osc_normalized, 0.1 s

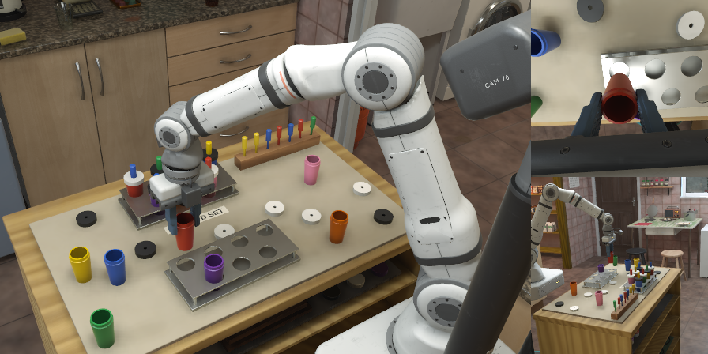R 466 299 1060, 1 1 -100, 5 -100 -1, 38. Base. Camera -305 631 1815, 66 -44 -61, -53 -85 5

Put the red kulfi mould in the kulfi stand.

[-0.003, 0.000, -0.022, 0.000, 0.000, 0.000, 0.42, 0.000, 0.000, 0.000]
